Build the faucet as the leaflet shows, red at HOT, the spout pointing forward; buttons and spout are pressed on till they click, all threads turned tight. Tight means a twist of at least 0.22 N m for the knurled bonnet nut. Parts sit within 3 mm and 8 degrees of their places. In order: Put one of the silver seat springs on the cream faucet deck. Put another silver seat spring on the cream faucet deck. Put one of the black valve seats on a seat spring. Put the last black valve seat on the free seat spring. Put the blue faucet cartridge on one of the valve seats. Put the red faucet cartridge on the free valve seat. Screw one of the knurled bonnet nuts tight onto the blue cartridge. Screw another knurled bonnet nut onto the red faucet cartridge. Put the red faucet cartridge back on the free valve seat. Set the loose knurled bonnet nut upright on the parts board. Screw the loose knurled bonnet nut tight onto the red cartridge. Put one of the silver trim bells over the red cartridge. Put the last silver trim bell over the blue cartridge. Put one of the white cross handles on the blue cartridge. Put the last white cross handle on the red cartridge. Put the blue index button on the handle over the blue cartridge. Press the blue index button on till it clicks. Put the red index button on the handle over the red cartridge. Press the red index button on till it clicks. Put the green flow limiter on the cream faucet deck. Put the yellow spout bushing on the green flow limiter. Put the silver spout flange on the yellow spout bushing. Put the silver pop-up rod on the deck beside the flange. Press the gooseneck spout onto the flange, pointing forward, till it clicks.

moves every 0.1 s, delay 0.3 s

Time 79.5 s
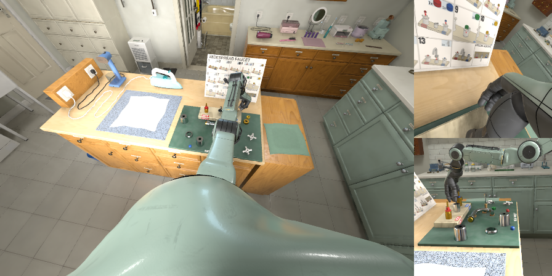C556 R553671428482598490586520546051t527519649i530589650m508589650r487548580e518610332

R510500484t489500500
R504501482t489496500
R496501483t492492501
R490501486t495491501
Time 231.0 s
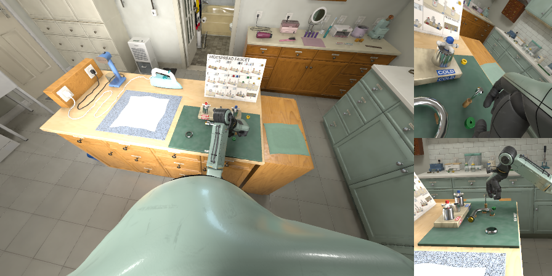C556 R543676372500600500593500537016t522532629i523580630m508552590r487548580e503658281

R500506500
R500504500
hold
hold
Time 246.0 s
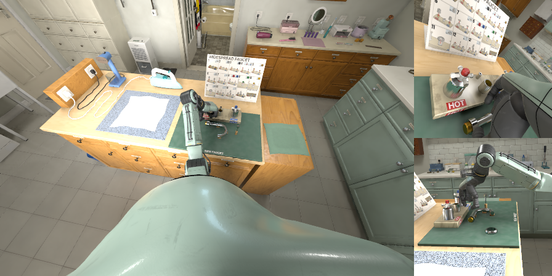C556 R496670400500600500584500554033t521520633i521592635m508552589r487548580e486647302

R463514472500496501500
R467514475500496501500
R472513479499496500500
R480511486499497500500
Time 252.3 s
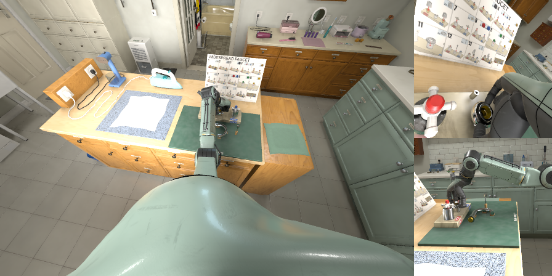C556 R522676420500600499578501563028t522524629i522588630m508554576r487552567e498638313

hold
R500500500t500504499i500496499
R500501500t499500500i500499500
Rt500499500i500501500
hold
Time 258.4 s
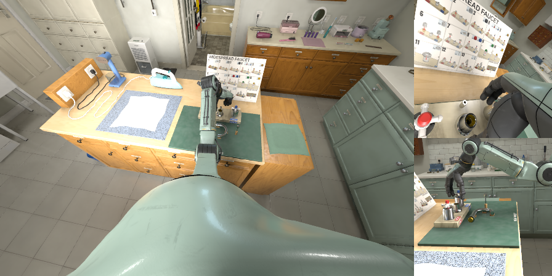C556 R523657418500600500578500563073t519512649i530604650m508604650r487548580e499635317

R510494484t500508500i500489500m500488500
R511496484t500509500i500489500m500488500
R512498483t500510500i500489500m500489500
R512500483t500509500i500495500m500495500
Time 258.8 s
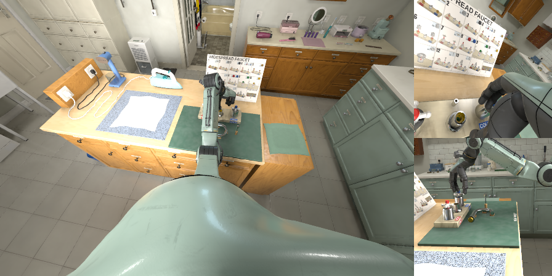C556 R526653413500600500578500563048t519523649i531590650m508590650r487548580e501637314

R511501483t500504500i500495500m500496500
R511502483t500500499i500499500m500499500
R511502484t501507498i500494499m500495499r500500499
R511503484t500501500i500499500m500499500r500500501
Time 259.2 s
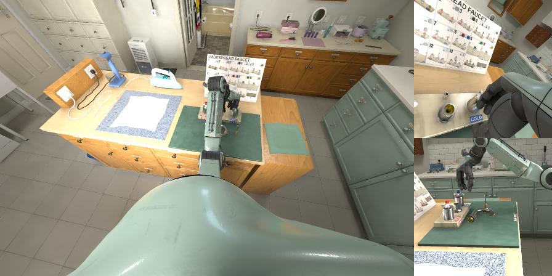C556 R531652405500600500578500563027t519534649i531579650m508579650r487548580e504641310

R511504483t501505499i500497499m500497499r500500499
R511505483t500498501i500502500m500501500r500500501
R511505484
R511505484
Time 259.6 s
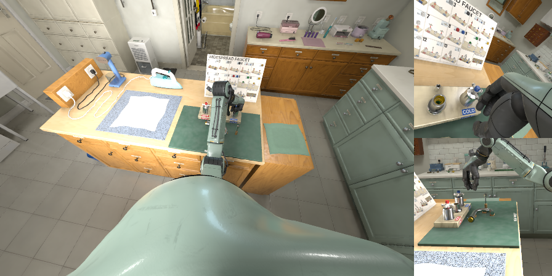C556 R536653398500600500578500563020t520537648i531575650m508576650r487548580e506645304

R510505485
R509506486
R508505488
R507504490
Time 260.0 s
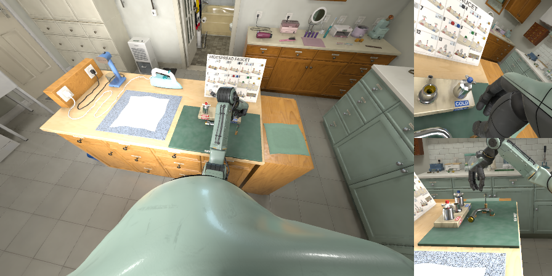C556 R541655391500600500578500563022t520535649i531577650m508576649r487548580e507648299

R506503491
R505503492
R504503494
R503502496
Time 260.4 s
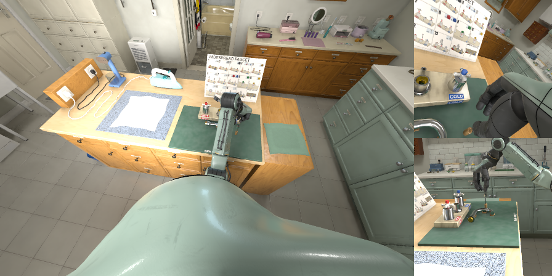C556 R545657386500600500578500563022t520535649i531577650m508576649r487548580e508651295

R502501497
R501502498
R500503500
hold
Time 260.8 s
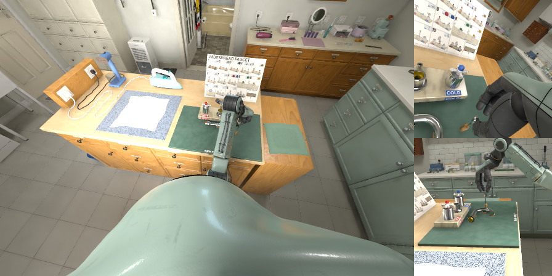C556 R546658383500600500578500563022t520535649i531577650m508576649r487548580e509652293

hold
hold
R500506499
R500513499
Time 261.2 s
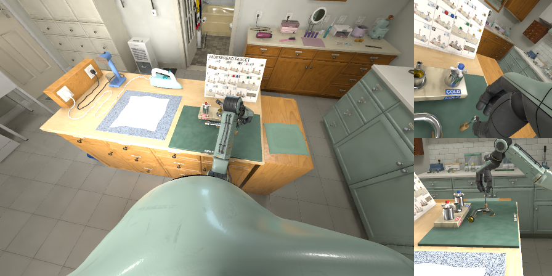C556 R546659383500600500578500563022t520535649i531577650m508576649r487548580e509652293

R500515500
R500513500
R500508500
hold
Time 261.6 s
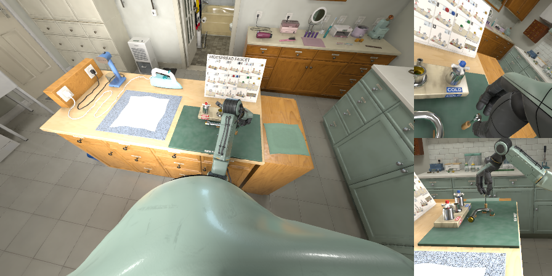C556 R546664383500600500578501563022t520535649i531577650m508576649r487548580e508653291

hold
Rt500502500i500499500m500499500
Rt500506500i500496500m500496500
hold
Rt500505500i500496500m500496500
Rt500505500i500496500m500496500
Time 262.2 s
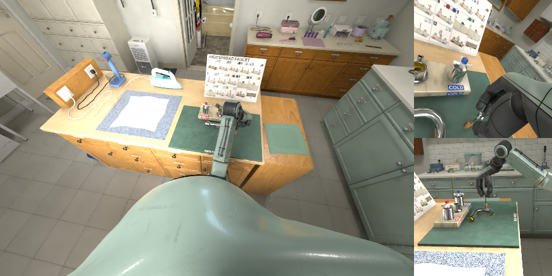C556 R546666383500600500578500563019t520537649i531576650m508575650r487548580e508654290

Rt500504500i500496500m500496500
Rt500505500i500496500m500495500
Rt500499500i500498500m500501500
Rt500505498m500499499r500500499
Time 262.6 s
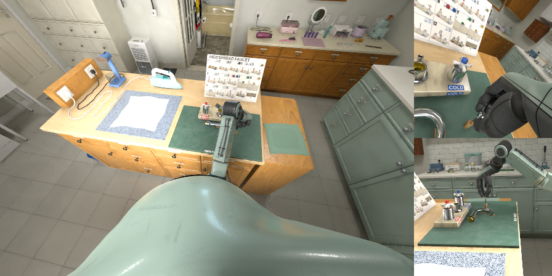C556 R546666383500600500578500563009t520543649i531571650m508571650r487548580e508654290

Rt500509497i499498499m500497498r500500497
R500499500t500511497m500495498r500500496
R500491500t500507498m500496499
R500481500r500500496
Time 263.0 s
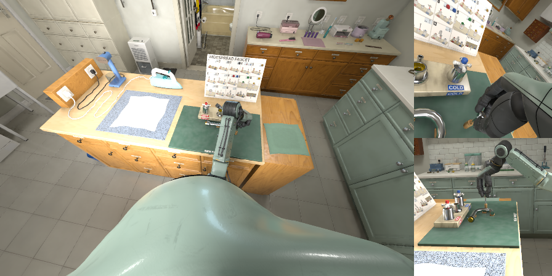C556 R546666383500600500578500563008t520544649i531570650m508571650r487548579e508654290

R499471501i500496499m499496498
R497465505r500500497
R491468518t500507498r500501497
R486475532r500501497
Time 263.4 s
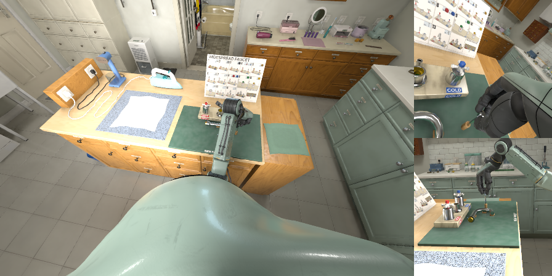C556 R546658383500600500578500563007t520544649i531570650m508570650r487548574e509652293

R481483541t500508498r500501497
R479490544r500501497
R478495545t500509497m500496498r500501497
R478498545i499496498m500495498
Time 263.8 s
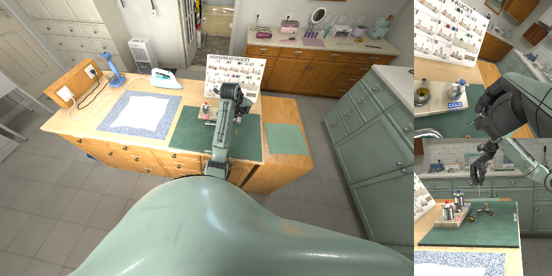C556 R541647395500600499578501563007t520544649i531569650m508570649r487549571e508643307

R479500546r500502499
R479503545
R480506541
R483507535
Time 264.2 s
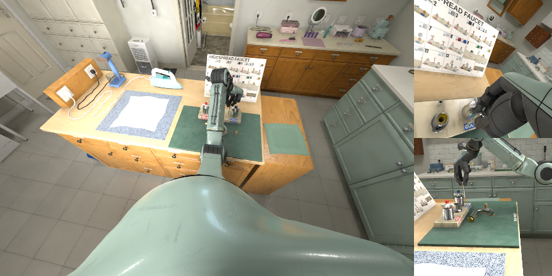C556 R531645415500600499578501563006t520545648i531569649m508570649r487551568e504631320

R488508525
R494508515
R497506507
R499504502
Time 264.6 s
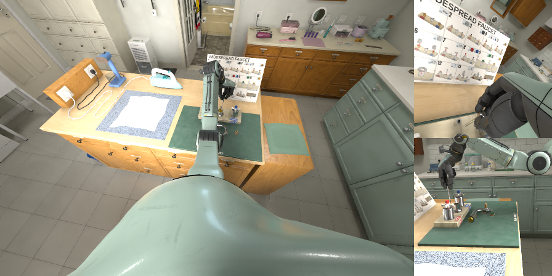C556 R524648430500600498578501563006t520545648i531570649m508570649r487552568e500621328

hold
hold
hold
R501502500
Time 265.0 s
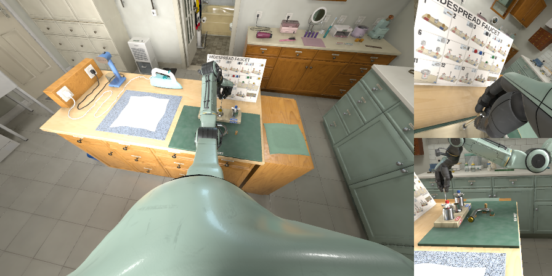C556 R523650432500600499578501563006t520545648i531570649m508570649r487552568e499620329

R501504500
R501505500
R500505500
R500508500
R500512500
